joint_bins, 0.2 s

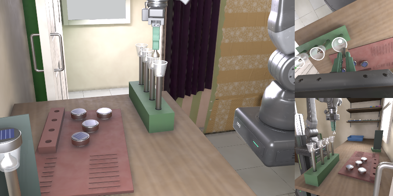R joints 10 18 89 0 73 1, 459 -137 300, 0 0 -100, 20 98 0, 8. Torso joints 455. Camera 628 818 527, -14 -91 -39, -99 14 1

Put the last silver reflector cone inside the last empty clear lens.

133 125 135 128 125 123 1 128
